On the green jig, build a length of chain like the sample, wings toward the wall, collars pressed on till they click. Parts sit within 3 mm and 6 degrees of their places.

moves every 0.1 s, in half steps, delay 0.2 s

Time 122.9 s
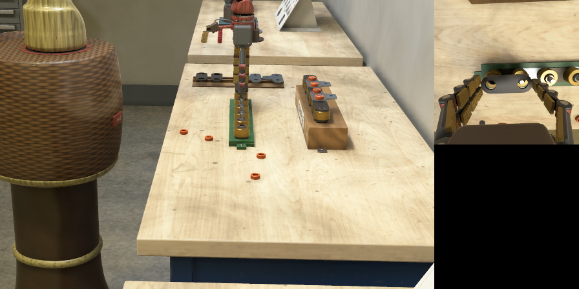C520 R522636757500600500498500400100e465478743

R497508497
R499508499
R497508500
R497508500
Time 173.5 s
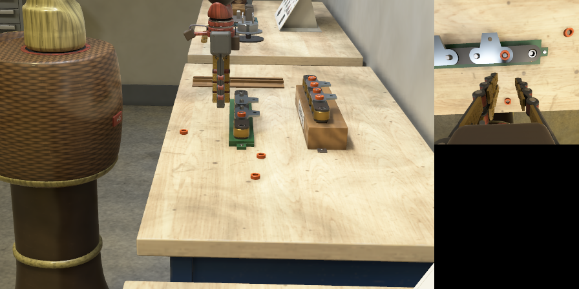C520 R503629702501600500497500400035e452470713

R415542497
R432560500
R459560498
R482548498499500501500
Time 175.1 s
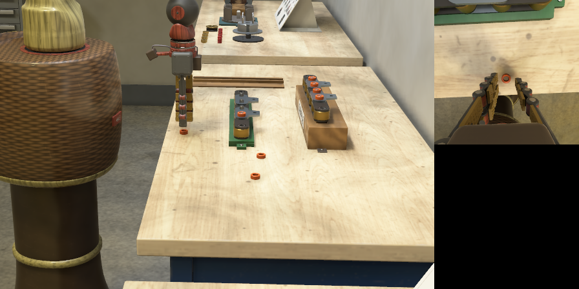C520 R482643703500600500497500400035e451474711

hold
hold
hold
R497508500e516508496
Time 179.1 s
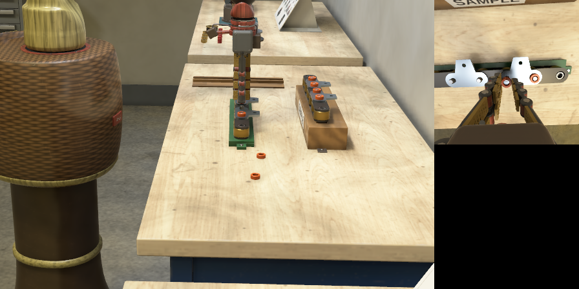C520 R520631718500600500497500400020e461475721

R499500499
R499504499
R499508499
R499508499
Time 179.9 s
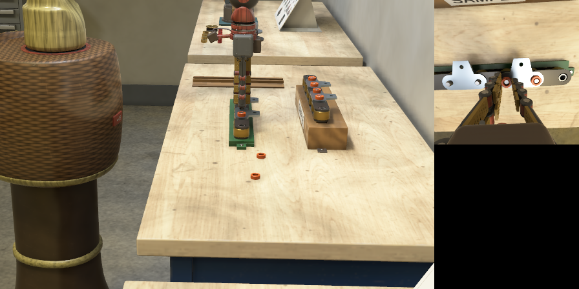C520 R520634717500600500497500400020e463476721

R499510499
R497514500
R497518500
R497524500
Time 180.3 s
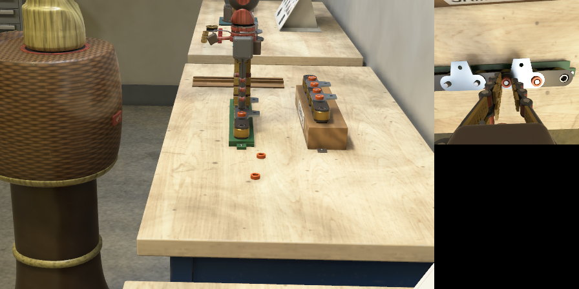C520 R520635717500600500497500400020e464478721

R496526499
R497526497
hold
R496520499
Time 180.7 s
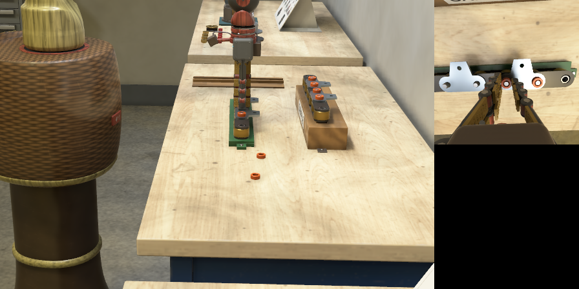C520 R521637717500600500497500400020e465479721

hold
hold
R496506499
R496494499
R496492499
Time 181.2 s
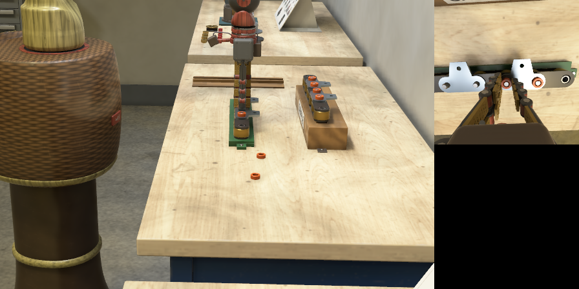C520 R521637717500600500497500400020e466479721

hold
hold
hold
hold
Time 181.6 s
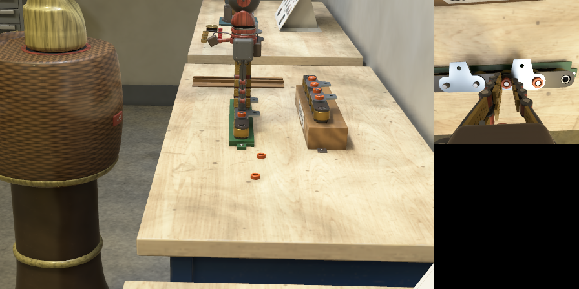C520 R521637717500600500497500400020e464478721

R496494499500500500510
R496496499
hold
R497492497500500500515
R499470490
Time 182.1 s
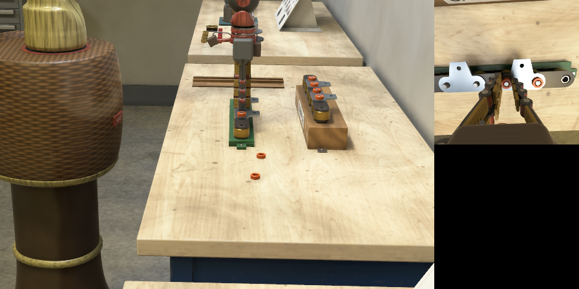C520 R521637717500600500497500400020e464478721

R502450476
R507452442
R510470405
R516490383
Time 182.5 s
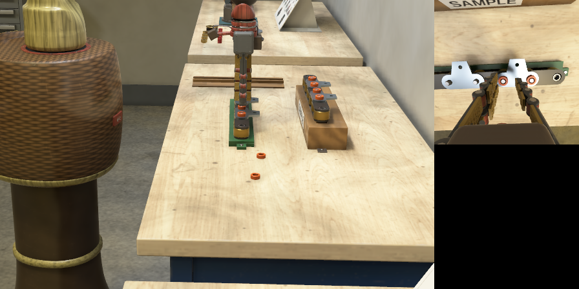C520 R521630714501600500497500400035e462475720

R519496377
R519498380
R516500383
R516508383
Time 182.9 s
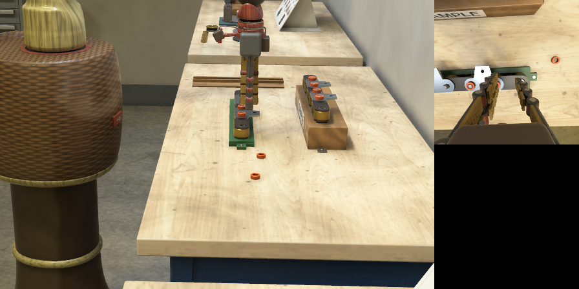C520 R524628692500600501497501400035e462476710

R515518384
R515538393
R512556410
R507566442
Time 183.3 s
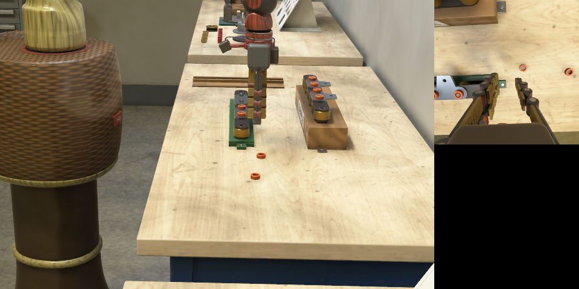C520 R528631669500600501497501400035e464481697

R503556472
R500534494
hold
hold
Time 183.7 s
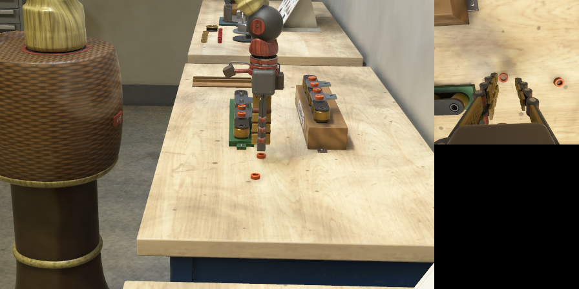C520 R530643658500600501497501400035e470491688

hold
hold
hold
hold
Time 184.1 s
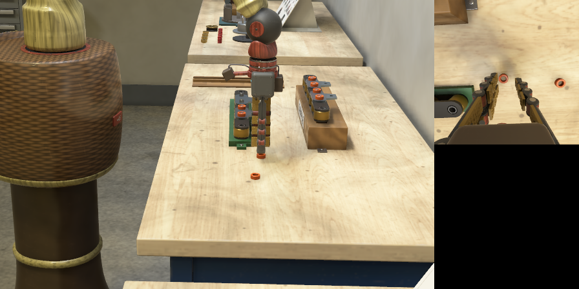C520 R530644658500600500497500400035e471492688

R497498503
hold
R497496503
hold
R499496501
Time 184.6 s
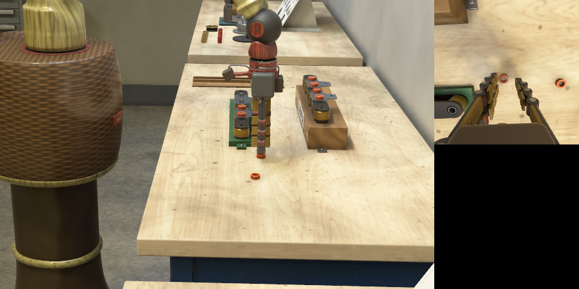C520 R529644658500600500497500400035e471492688

hold
R501504504
R503514509
R503522511
R501522507
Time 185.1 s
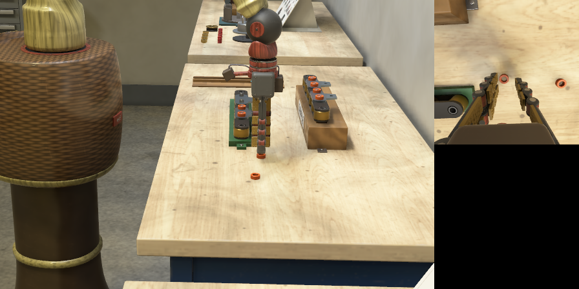C520 R530644658500600500497500400035e471492688

R500514503
R497506500
hold
hold
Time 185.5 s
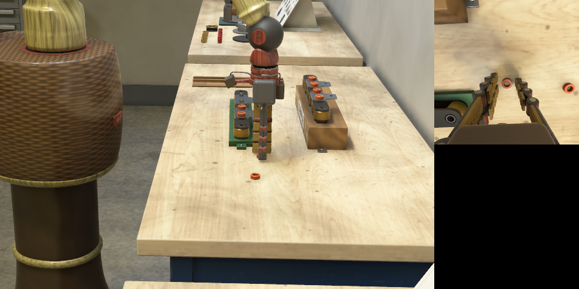C520 R531649660500600500497500400035e473495688

R497496500500500500474
hold
hold
hold
hold
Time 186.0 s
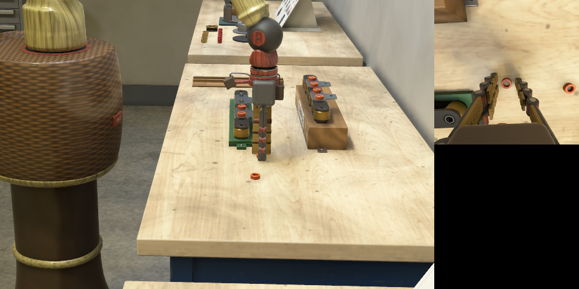C520 R530649660500600500497500400035e473496688

hold
hold
hold
hold
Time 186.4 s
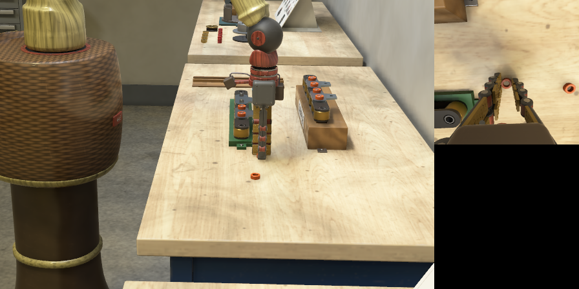C520 R530649660500600500497500400021e473496688

hold
R499482501
R499458504
R497430517
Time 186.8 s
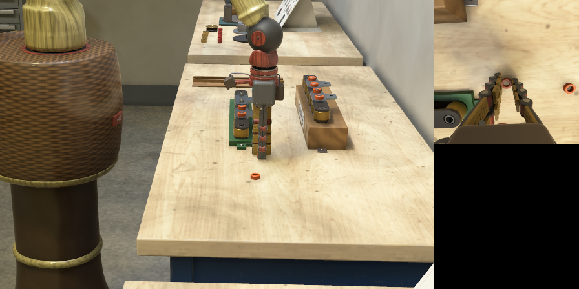C520 R530649660500600500497500400020e473496688

R493412535
R488412559
R488428582
R487450600
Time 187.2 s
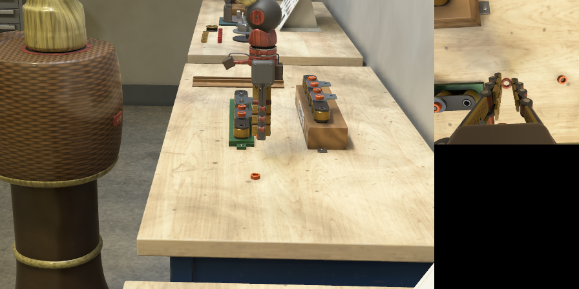C520 R530636664501600499497500400020e468487692

R484468609
R484480612
R484488612
R482492613
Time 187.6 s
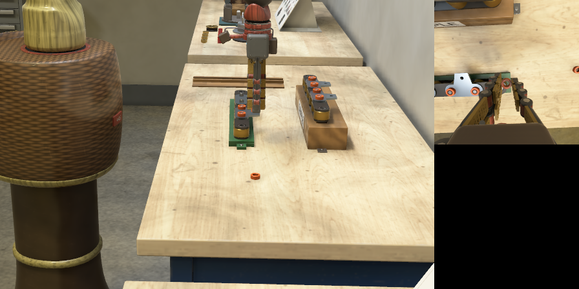C520 R527626684500600499497499400020e462477703

R481496612
R479498613
R481500612
R482502610
